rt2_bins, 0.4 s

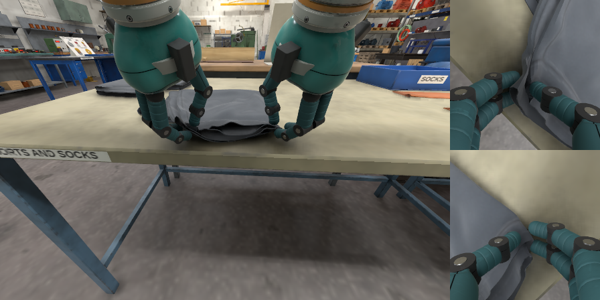R 444 -82 29, 47 -1 -88, -73 -56 -38, 8, tips 0 -13 145, 12 12 146, -12 12 146. L 427 72 31, 46 -1 -89, 68 -64 36, 10, tips 0 14 145, 12 -13 146, -12 -13 146. Base. Head 2 32. Camera 185 3 133, 85 3 -53, 3 -100 0

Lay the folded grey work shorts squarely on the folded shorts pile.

0 127 127 128 128 128 128 211 128 127 128 128 131 128 128 130 128 127 129 128 128 128 128 211 128 130 128 128 126 128 128 126 128 128 128 128 128 128
